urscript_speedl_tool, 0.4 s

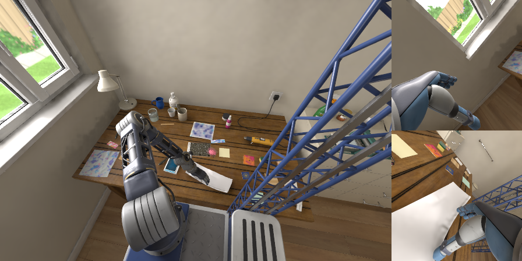R 33 919 377, 3 100 0, 91 -2 -40, 81, tips 13 -11 103, 17 89 104, 4 90 105, -10 90 102. L -536 368 115, 0 100 0, 99 0 -17, 81, tips 13 10 103, 18 -89 104, 3 -89 105, -11 -90 102. Camera 964, 0 77 64, 100 0 0

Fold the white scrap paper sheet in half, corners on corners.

speedl(in_tool([-0.001, -0.001, 0.062, 0.01, 0.00, -0.04]), a=5) # right
rq_move(0) # right
set_thumb([0.000, 0.000, 0.000]) # right
set_index([0.000, 0.000, 0.000]) # right
set_middle([0.000, 0.000, 0.000]) # right
set_ring([0.000, 0.000, 0.000]) # right
speedl(in_tool([0.000, 0.000, 0.000, 0.00, 0.00, 0.00]), a=5) # left
rq_move(0) # left
set_thumb([0.000, 0.000, 0.000]) # left
set_index([0.000, 0.000, 0.000]) # left
set_middle([0.000, 0.000, 0.000]) # left
set_ring([0.000, 0.000, 0.000]) # left
